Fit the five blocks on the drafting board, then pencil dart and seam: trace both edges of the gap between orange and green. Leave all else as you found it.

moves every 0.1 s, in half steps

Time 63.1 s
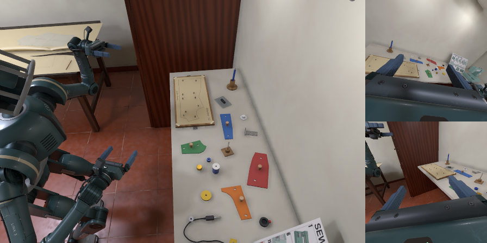C546 R432689397534509593593487467110e362717301 L410642515596507474476478405110e348713537

R500500500500500500460 L500500500500500500460
R503486495498506501460 L510510491501500502460
R508466485497514503460 L525524476504498505460
R516448475495522505460 L539538462504496507460
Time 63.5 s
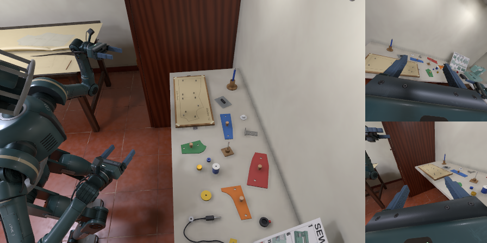C546 R433684395541511591591487461087e362714299 L414645512596510475477479405087e348714536

R520436467493530506460 L551548452507496509460
R523434462493534506462 L558556446508496512462
R522442461492534508500 L560558441508496512500
R522456461492536508500 L560558439508496512500
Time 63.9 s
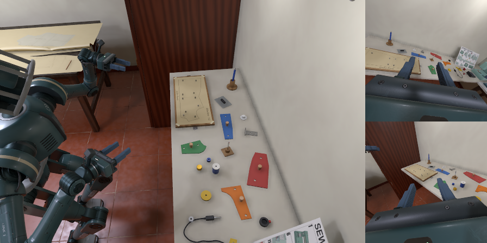C546 R438671387561519577579489440051e365699292 L427658500596520479482482403051e349714536

R523464458494536508500 L560558439506494513500
R523470456496536509500 L560560441506494513500e543498484
R521476457496536509500 L562560441506496513500e552506471
R522480459496538509500 L562560439506496513500
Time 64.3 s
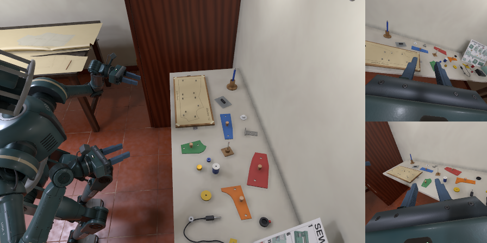C546 R443664377578525557561491421044e368693292 L440671487594530484488485402044e357714532

R522486459496536509500 L560558439506496513500
R521490457497536511500 L562560441506496513500
R519494455497536511500 L562560441506494513500
R517496458496536509500 L560558441506494513500
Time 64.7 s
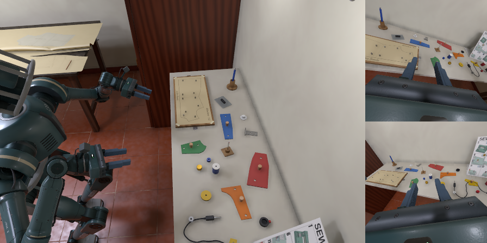C546 R447662368588533534538493408044e375691294 L454684475591540489493489401044e369716522

R517500456498536509500 L560560439506496515500
R517504456501536510500 L560560439506496515500
R517508456501536510500 L560560439506496513500
R517510458501536510500 L558558440504496513500e541482461
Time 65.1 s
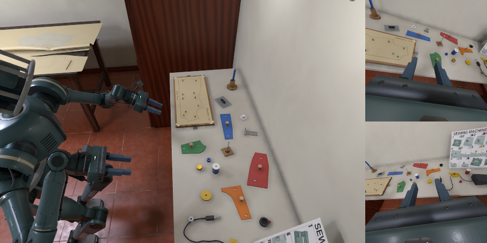C546 R450663360591539512515495401044e380689297 L465695464587548494497492400044e379717510

R517512456501536510500 L560560439504496513500e546460479
R515514456501536510500 L560558441504496513500e548448480
R513518457501536510500 L560560439504496513500e550446469
R513522459503536510500e509480504 L558560440504496513500e549444461
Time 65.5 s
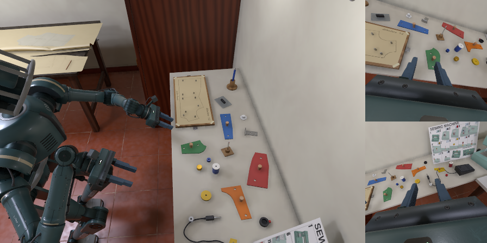C546 R453666350588546488489496401044e386688301 L479708451582557499502496400044e390707504

R513526457505536509500e502468493 L558562440504496515500e547442452
R512530455505536509500e498468492 L557560442504496513500e546442441
R510534456507536509500e501472496 L553558446502496514500e539444433
R511540457507536509500e499476496 L543550455501496512500e530454436
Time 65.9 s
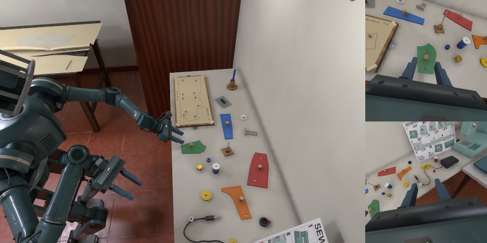C546 R456673340577553465459499409044e386682300 L493723438575566505506500400044e399695491

R509546460507534509500e499480498 L532538466500498508500e518474445
R509546464507530509500e499484498 L519526480e509492464
R506540471504526507500e502490499 L509512493499500502500
R503526482503516503500e499492498
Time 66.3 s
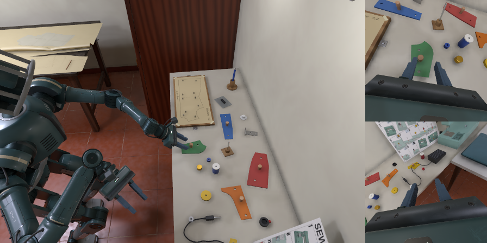C546 R458682333566558453442500419044e386678299 L496727435573568506507500400044e402692483

hold
R499502498500502500500
hold
hold
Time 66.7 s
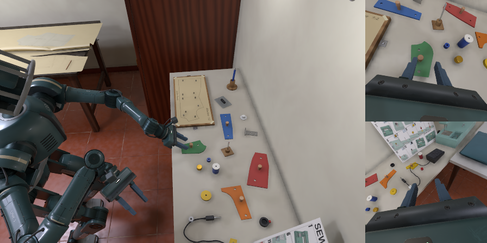C546 R458683332564559451439500420044e386678299 L496727435573568505507500400044e402692483

L501506504
L507512510500498500490
L515522515
L518526514500498500500
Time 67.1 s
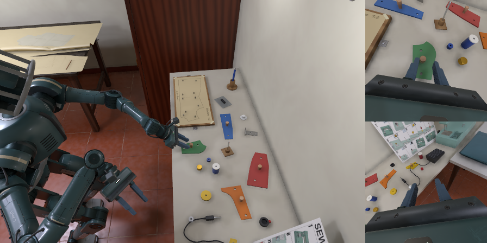C546 R458683332564559451439500420044e386678299 L498730437573568506508500400034e402693483

L520530511
L520530505e503492482
L515526502
L511516501
